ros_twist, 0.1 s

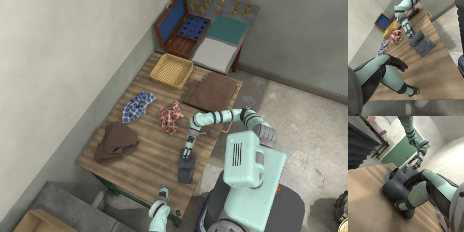R 398 -105 827, -2 49 -87, -3 87 49, 46, tips 13 10 104, 18 67 105, 4 70 105. L 390 161 892, 0 0 -100, -47 88 0, 58, tips 13 -4 105, 17 -75 106, 4 -75 105. Base. Camera 175 356 2148, 27 -43 -86, -89 -45 -5

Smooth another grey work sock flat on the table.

right_twist: {linear: {x: 0.001, y: -0.004, z: -0.005}, angular: {x: 0.09, y: 0.02, z: 0.00}}
right_gripper: {position: 0.038}
right_thumb: {thumb_x: 0.000, thumb_y: 0.000, thumb_z: 0.000}
right_index: {index_x: 0.000, index_y: -0.014, index_z: 0.000}
right_middle: {middle_x: 0.000, middle_y: -0.014, middle_z: 0.000}
left_twist: {linear: {x: 0.000, y: 0.000, z: 0.000}, angular: {x: 0.00, y: 0.00, z: 0.00}}
left_gripper: {position: 0.058}
left_thumb: {thumb_x: 0.000, thumb_y: 0.000, thumb_z: 0.000}
left_index: {index_x: 0.000, index_y: 0.000, index_z: 0.000}
left_middle: {middle_x: 0.000, middle_y: 0.000, middle_z: 0.000}
cmd_vel: {linear: {x: 0.000, y: 0.000}, angular: {z: 0.00}}
